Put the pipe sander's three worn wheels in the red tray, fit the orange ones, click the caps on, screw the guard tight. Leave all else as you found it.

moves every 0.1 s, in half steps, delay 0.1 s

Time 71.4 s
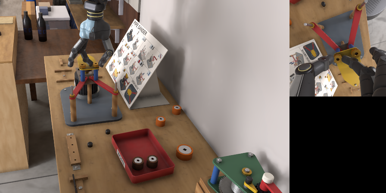C530 R460630537500600500400500495019t500478675i530594676m500520678r470603673e411489461

R500504500501402502500
R500504500499402503500
R500504500498410501500
R498504501500426500500e537512476
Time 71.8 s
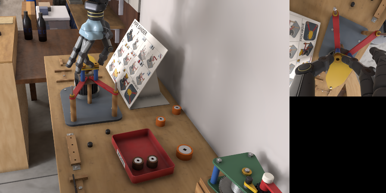C530 R461630537500600500427500431019t500478675i530594676m500520678r470603673e417491456

R498504501501452502500
R500504500501478502500
hold
R497504499
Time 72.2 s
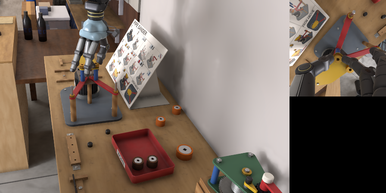C530 R461630537500600501451501413019t500478675i530594676m500520678r470603673e422492452

hold
R497504499498500501500t500510497m500483494r500503499e512506497
R497504499498496501500t500501500m500499500r500501500e521508491
R498506501498494501500t500499500m500501500e519508489
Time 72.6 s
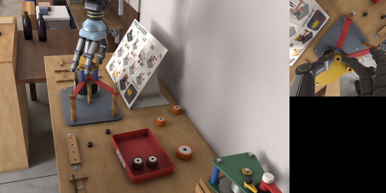C530 R461630537501600500452501412020t500477675i530594676m500520678r470604673e422492452

hold
R497504499t500499500m500500499
R499502498i500502499m500501500r500502499
R499502498501514502500t500496500i500504498m500505500r500504498e505500497
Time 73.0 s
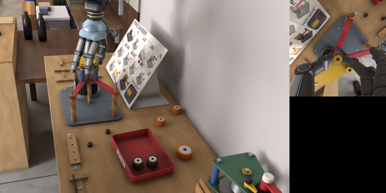C530 R460630537500600500454500411024t500475676i530594676m500523678r470602674e425493451

R500502500500536500500t500495499
R500500500500562500500m500503500
R500500500500582500500t500498500i500509496r500507495
R499500498500594500500i500509496r500508494
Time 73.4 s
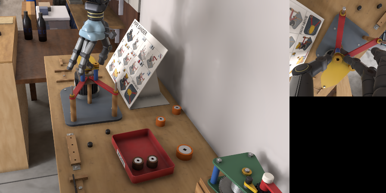C530 R460630537500600500429500430032t500471675i530598674m500527678r470604673e424493452

R500500500500600500500i500516491r500507495
R500498500500600500500
R500500500499598498500m500502500r500506496
R500500500499596498500i500505496r500513490
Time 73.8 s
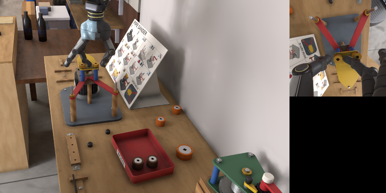C530 R460630537500600500400500493032t500471676i530613666m500526678r470606672e418491456

R500500500500596500500i500507495r500512492
R500498500500594500500i500508494
R499498498500594500500i500506495r500512490
R500500500499594498500i500503497
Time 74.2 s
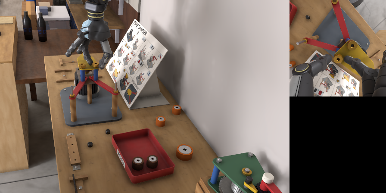C530 R460630537500600500419500558033t500471676i530622660m500527678r470616664e412490460

R500500500499596498500i500502498
R500500500500596500500i500502498
R500498500500594500500
R502498499500594500500
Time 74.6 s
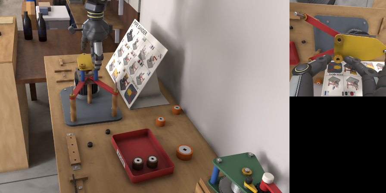C530 R460630537500600500475500597033t500471676i530624657m500527678r470624658e407489464

R500500500500594500500
R499500498500594500500
R500500500499594498500
R500498500499596498500
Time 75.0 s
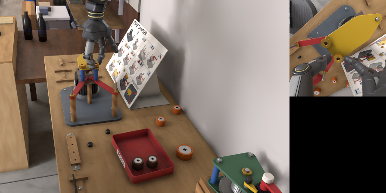C530 R460630537499600500541500591033t500471676i530624657m500527678r470624657e403489468

R498500501502596499500
R500500500502594499500
R500500500500594500500
R500500500500594500500
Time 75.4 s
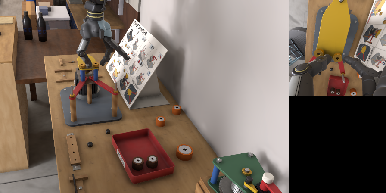C530 R460630537500600501590500544033t500471676i530624657m500527678r470624657e398489472

R500500500500594500500
R499498498499594498500
R500498500499594498500
R498500501500594500500
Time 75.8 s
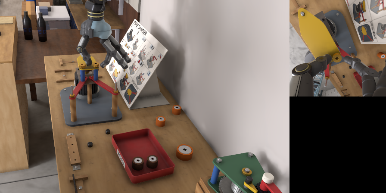C530 R460630537500600500597500477033t500471676i530624657m500527678r470624657e393490476

R500500500500596500500
R500500500500598500500
R500500500501598497500
R500500500501598497500
